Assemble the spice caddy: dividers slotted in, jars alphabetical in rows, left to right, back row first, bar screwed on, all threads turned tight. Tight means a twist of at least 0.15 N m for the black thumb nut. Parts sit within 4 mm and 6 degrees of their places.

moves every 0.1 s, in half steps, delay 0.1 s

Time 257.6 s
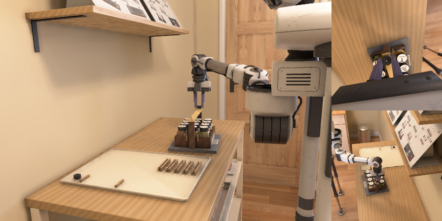C511 R538568605500600500595500468024e585529530

R502500499500546500500
R502500499500588500500
R502500499500610500500
R502500499499616498500
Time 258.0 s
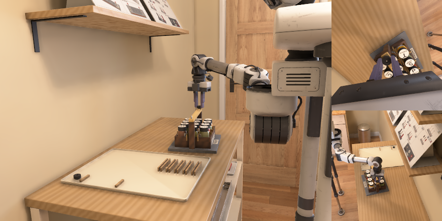C511 R538568605500600501574501432024e585528530

R502500499497616500500
R502500499500616500500
R502500499499616498500
R502500499499616498500
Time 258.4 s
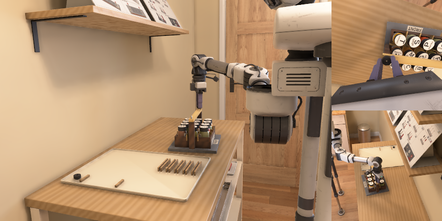C511 R538568605500600501499501400024e585527529

R502500499499616498500
R503500497499616498500
R503500497499616498500
R503500497499616498500
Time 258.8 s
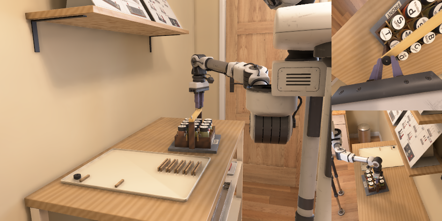C511 R538568605500600501425500434024e585526529

R502500499499616498500
R502500499499614498500
R502500499499614498500
R503502497499614498500
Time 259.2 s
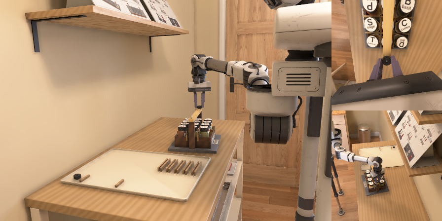C511 R538568605500600501401500511024e584525529

R503502497499616498500
R503502497499616498500
R502502499499614498500
R502502499497614500500
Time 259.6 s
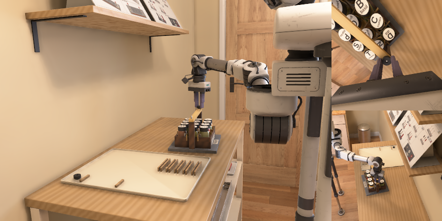C511 R538568605500600501442500581024e584523528

R502502499497614500500
R502502499499616498500
R502502499499616498500
R502502499499608498500
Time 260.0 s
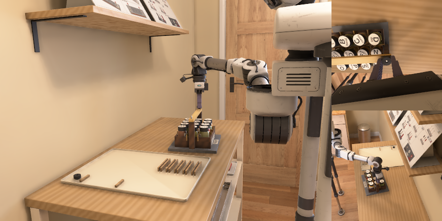C511 R538568605500600500521500598024e584521528

R502502499499568498500
hold
hold
R502502499498500501500
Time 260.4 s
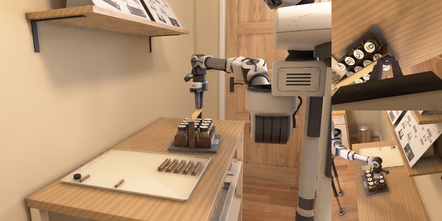C511 R538568605500600500558500581024e583520527

hold
R502502499499500498510
R502502499499500498509
hold
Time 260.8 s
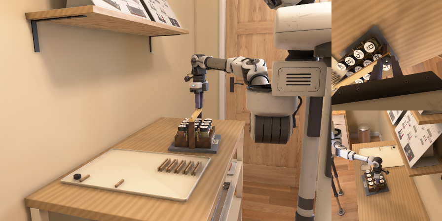C511 R538568605500600500559500581024e583520527

hold
R500500500500490500500
R500500500500452500500
R500500500500412500500
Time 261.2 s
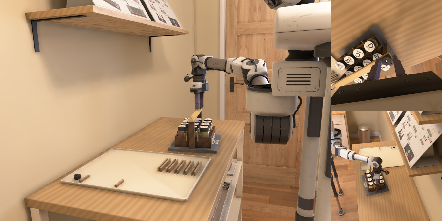C511 R538568605500600500554500584033e583520527

R500498500501390502500
R500498500501386502500
R500500500500386500500
R500502500500386500500
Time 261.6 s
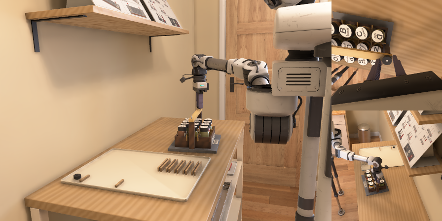C511 R538568605500600500478500598033e584522528

R500500500500384500500
R500500500500386500500
R500500500500386500500
R498500501501386502500
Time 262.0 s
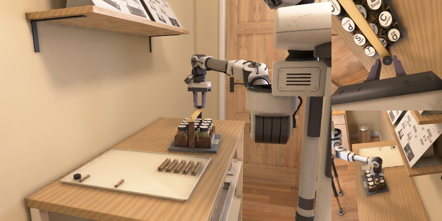C511 R538568605500600500413500550033e584523528

R500500500501386502500
R500500500500384500500
R500500500500384500500
R500500500500386500500
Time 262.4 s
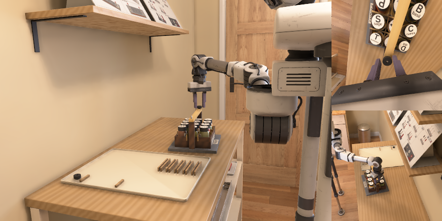C511 R538568605500600500405500468033e585525529

R500500500501386502500
R500500500501386502500
R500500500500386500500
R500500500500386500500
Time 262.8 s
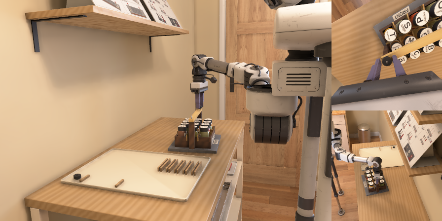C511 R538568605500600501459500409033e585526529

R500500500500386500500
R500500500500386500500
R500500500500384500500
R500500500500384500500
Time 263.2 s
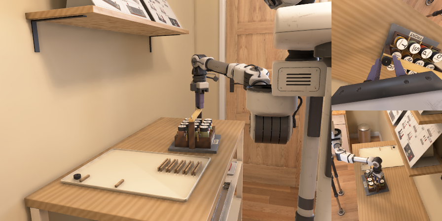C511 R538568605500600500540500409033e585528529

R500500500500386500500
R500500500500394500500
R500500500500432500500
R500500500500474500500
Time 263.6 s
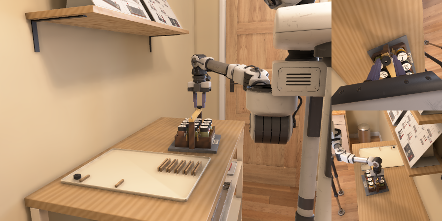C511 R538568605500600500593500464033e585529530

hold
hold
R500500500498500501467
hold
R500500500500500500500
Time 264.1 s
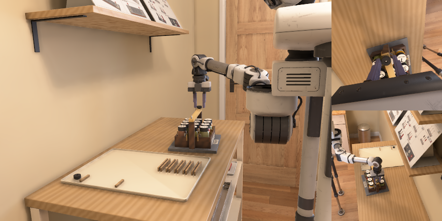C511 R538568605500600500595500468033e585529530

hold
R500500500
hold
R502500499500508500500
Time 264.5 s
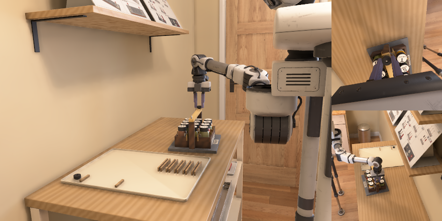C511 R538568605500600500595500468024e585529530

R502500499500546500500
R502500499500588500500
R503500500500612500500
R503500500499616498500
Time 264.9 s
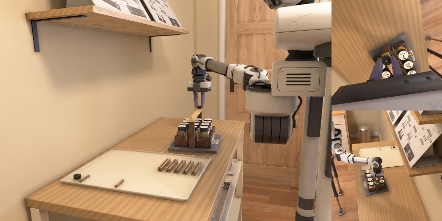C511 R538568605500600500580500440024e585528530

R502500499499616498500
R502500499499616498500
R502500499499616498500
R503500497499616498500
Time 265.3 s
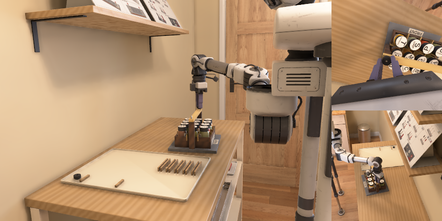C511 R538568605500600500509500400024e585527529

R503500497499616498500
R503500497499614498500
R503500497499614498500
R503502497499616498500
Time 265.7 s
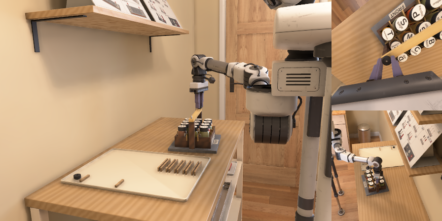C511 R538568605500600501432500426024e585526529

R503502497499616498500
R503502497497616500500
R503502497497614500500
R503502497499614498500
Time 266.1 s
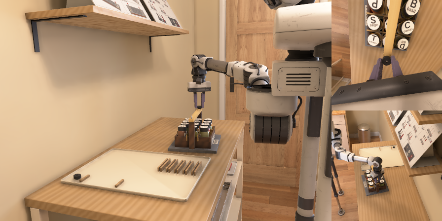C511 R538568605500600501400500501024e585525529

R503502497499616498500
R503502497499616498500
R503502497499616498500
R502502499497616500500
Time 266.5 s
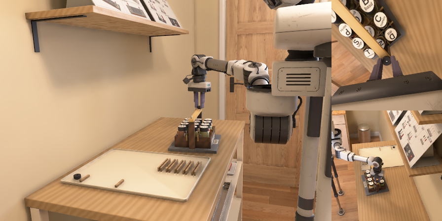C511 R538568605500600501434499575024e585523528

R502502499497616500500
R502502499499610498500
R502502499499584498500
R500500500500470500500
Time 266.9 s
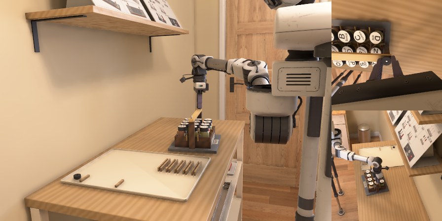C511 R538568605500600501509499600025e584521528

hold
hold
hold
hold
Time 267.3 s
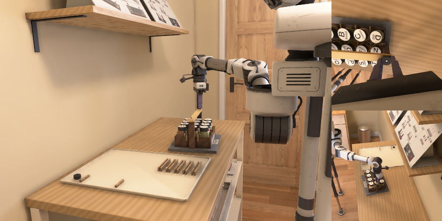C511 R538568605500600500496500600023e584522528

R497500500500508500500
R497500500500516500500
hold
hold
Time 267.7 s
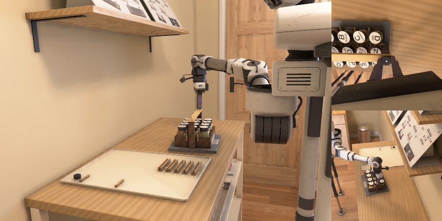C511 R538568605500600500503500600023e584522528

R500500500500502503500
hold
R500500500500500500500
hold
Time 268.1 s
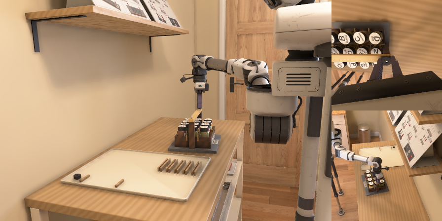C511 R538568605499600500504500600023e584522528

R500500500500500500510
hold
hold
hold
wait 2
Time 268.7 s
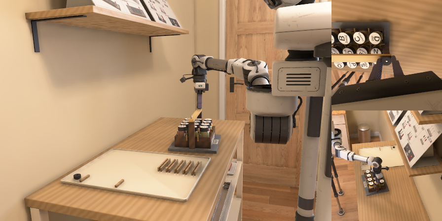C511 R538568605499600500504500600033e584522528

R500500500500494500500
R500500500500462500500
R500500500500430500500
R500500500500414500500
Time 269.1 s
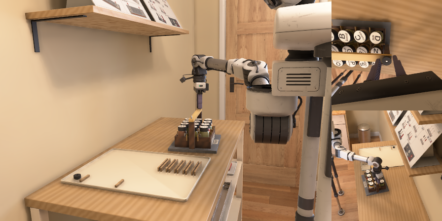C511 R538568605499600500493500600033e584522528

R500500500500416500500
R500498500501446502500
hold
R500500500500496500500
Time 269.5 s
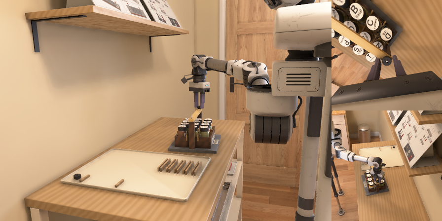C511 R538568605499600500443500582033e584523528

hold
hold
R501500502500502500467
hold
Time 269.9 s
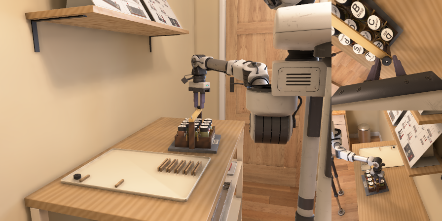C511 R538568605499600500441500581033e584523528

hold
hold
hold
R500500500
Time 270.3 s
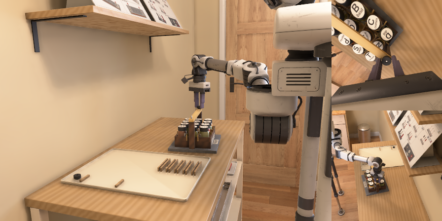C511 R538568605499600500442500581023e584523528

R500500500500506500500
R500500500500534500500
R500500500502568499500
R500500500502584499500
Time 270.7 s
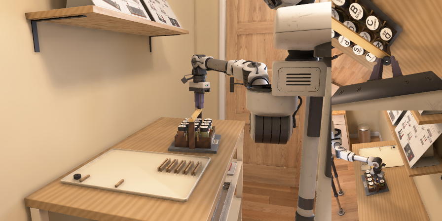C511 R538568605499600500450500586022e584523528

R500500500500584500500
R500500500500482500500
R500500500500450500500
hold
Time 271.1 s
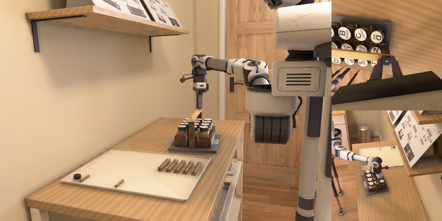C511 R538568605499600500481499598023e584522528

hold
hold
R500500500500508500500
R500500500500514500500
R500500500500514500500
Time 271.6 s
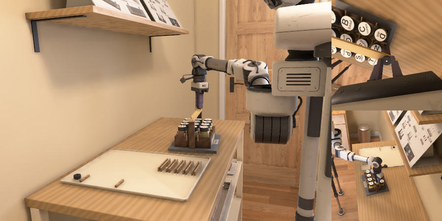C511 R538568605499600500472499596023e584522528

hold
hold
R500500500500502500511
hold
hold
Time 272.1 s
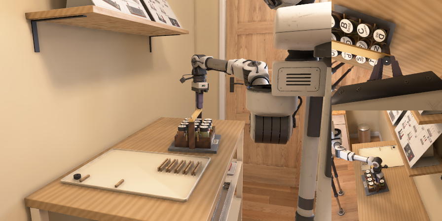C511 R538568605499600500477499597022e584522528

hold
hold
hold
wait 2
R497476497500498500500
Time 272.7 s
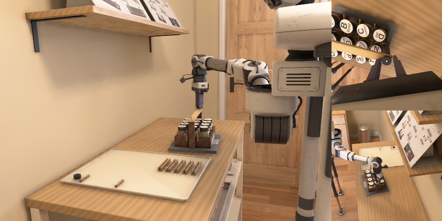C511 R538568605499600500478499597033e584522528

R492456494500492500500
R479454481500474500500
R468470467500456500500
R454490455500442500500
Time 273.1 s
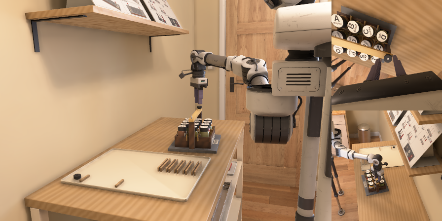C511 R536561603499600500470499595033e583519527

R448506450500434500500
R445512447500430500500
R445514447500430500500
R445514447500432500500
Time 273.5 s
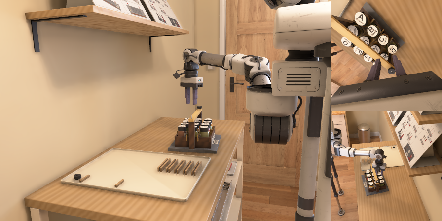C511 R526561593499600500430499571033e585518526

R445514447500432500500
R445514447498430501500
R445514447498430501500
R445514447500430500500
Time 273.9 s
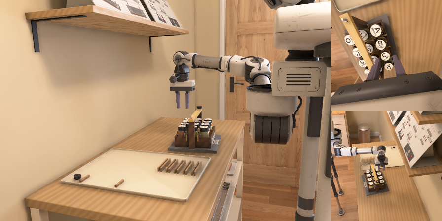C511 R514564582500600500404500528033e585519527

R445514447500430500500
R444514448500432500500
R445516449500432500500
R445516447500430500500
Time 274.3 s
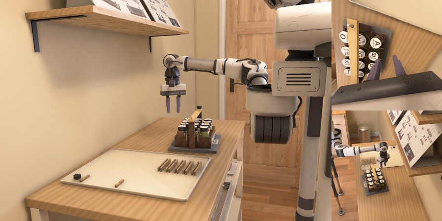C511 R502567571500600500403500478033e582521528

R445514447498430501500
R445512447498432501500
R447514448500432500500
R447514448500430500500
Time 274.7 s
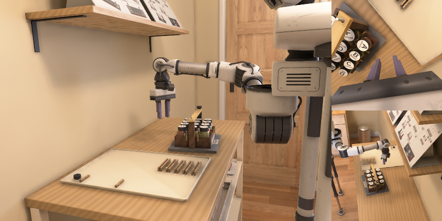C511 R491570559500600500426500433033e576524530

R445514447500430500500
R444514448500432500500
R444514448500430500500
R445514447498430501500
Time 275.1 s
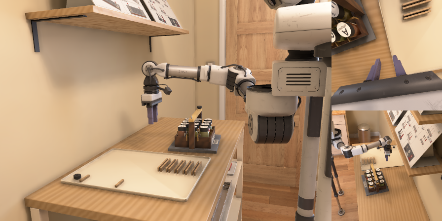C511 R479573548500600500468500405033e567526531

R447514448498430501500
R447514448500432500500
R444514448500432500500
R444514448500430500500
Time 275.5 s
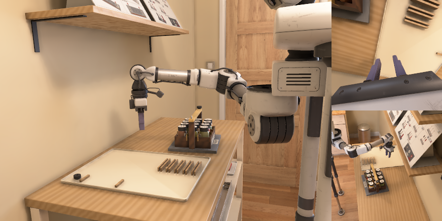C511 R468576537500600500519500402033e557529531

R445514447498430501500
R445514447498430501500
R445514447501430502500
R445514447501432502500
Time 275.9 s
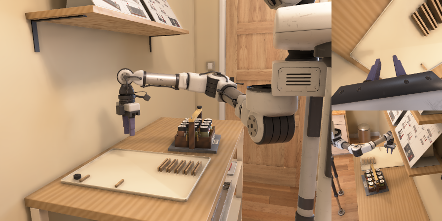C511 R456579526500600500565499424033e545532529

R445514447498432501500
R445514449498430501500
R445514449500430500500
R444514448500430500500
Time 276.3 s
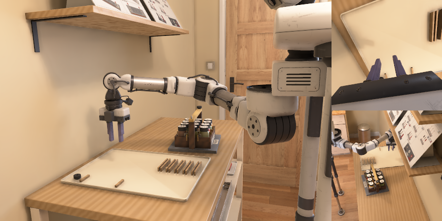C511 R444582514500600500594500466033e533535525

R444514445500430500500
R445514447498430501500
R447514448500432503500
R444514448501432502500
